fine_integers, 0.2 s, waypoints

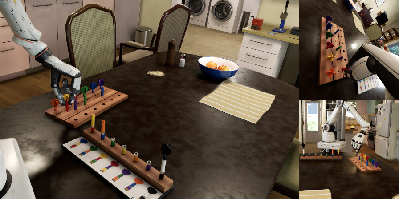R 413 414 84, -5 -24 -97, 98 -18 0, 0, tips 22 51 176, 23 79 179, 9 62 93, -14 58 82, -30 58 75. Camera 102 -638 659, 50 74 -45, 85 -51 11
41297,41447,8450,22817,19074,-2836,0,2153,5053,17648,2302,7890,17860,920,6152,9288,-1387,5820,8228,-3045,5827,7469

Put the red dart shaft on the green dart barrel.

43883,38768,10375,22815,19061,-2865,0,2225,5750,17453,2407,7105,17603,920,6252,8988,-1487,6020,8028,-3026,5889,7299
